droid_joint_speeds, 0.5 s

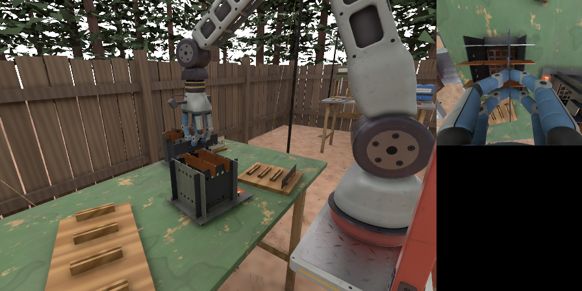R joints -12 16 113 0 50 19, 751 101 211, 1 0 -100, 99 -12 1, 0, tips 19 -5 145, 18 6 146, -18 6 146, -18 -5 145. Torso joints 391. Camera 274 558 414, 62 -72 -32, -76 -65 -2

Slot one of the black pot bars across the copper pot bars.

[-0.01, 0.05, 0.09, -0.02, -0.17, 0.03, 1.00, 0.000, -0.001, 0.003, 0.000, 0.000, 0.000, 0.000, 0.000, 0.000, 0.000, -0.002, 0.003, 0.000]
